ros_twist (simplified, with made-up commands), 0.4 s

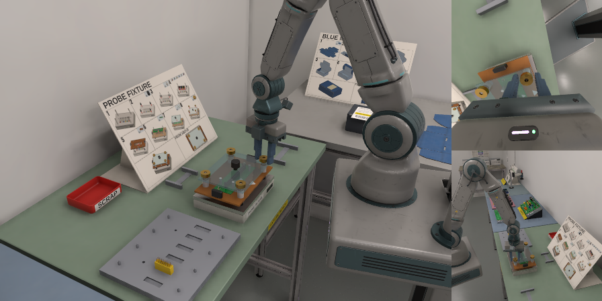R 374 -138 112, 0 0 -100, -88 47 0, 34. Base. Camera 204 920 725, 23 -84 -48, -96 -26 0

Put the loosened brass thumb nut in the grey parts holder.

twist: {linear: {x: 0.001, y: -0.001, z: 0.000}, angular: {x: 0.01, y: 0.00, z: -2.24}}
gripper: {position: 0.034}
cmd_vel: {linear: {x: 0.000, y: 0.000}, angular: {z: 0.000}}
